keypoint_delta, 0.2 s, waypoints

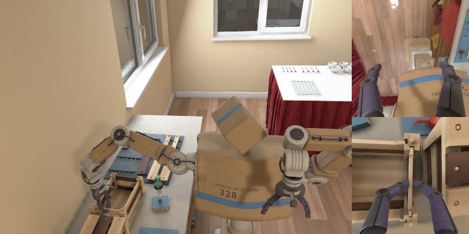R -419 1145 1064, 23 96 -14, -28 -8 -96, 0, tips 0 -8 145, 0 8 146. L 335 832 721, 0 100 0, -99 0 16, 126, tips 0 75 146, 0 -74 147. Base. Camera 1271, -3 50 86, 100 6 0

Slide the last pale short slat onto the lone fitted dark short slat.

R500534500499501503500501503t500527484i500461471 L500500500500500501500500501 B500500500
